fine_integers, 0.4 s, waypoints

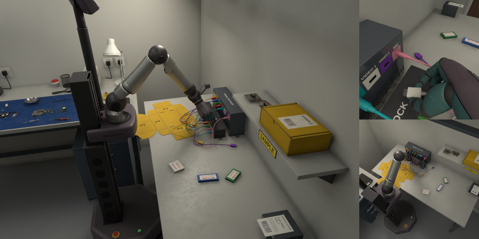R 626 7 941, 50 5 -87, 11 -99 0, 9, tips 16 29 124, 15 61 125, 6 45 63, -10 43 56, -22 42 51. Base. Camera 205 -1341 1819, 13 84 -53, 98 -17 -4
62624,678,94106,-30038,-1629,-8061,915,1597,2894,12403,1545,6111,12523,640,4507,6279,-1001,4274,5644,-2198,4189,5118,0,0,0

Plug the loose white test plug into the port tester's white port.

62663,671,94339,-30046,-1629,-8059,0,1567,3430,12268,1594,5530,12370,638,4507,6384,-1001,4274,5743,-2098,4089,5218,3,1,1
